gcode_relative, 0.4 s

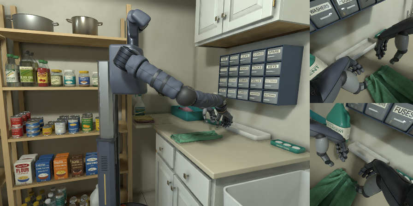R 608 84 992, -13 28 -95, 79 61 7, 29, tips 15 25 124, 21 68 126, 4 68 125, -12 69 122, -28 71 109. L 565 187 992, 12 -29 -95, -98 -16 -8, 28, tips 15 -25 124, 21 -68 126, 4 -69 126, -12 -69 122, -28 -71 109. Base. Camera 288 -1078 1286, -9 99 -13, 100 10 1

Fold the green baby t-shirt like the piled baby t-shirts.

T1 G91 G1 X1.1 Y1.0 Z-9.0 A0.5 B0.0 C0.0 S28.7
T2 G91 G1 X1.0 Y-0.2 Z-9.1
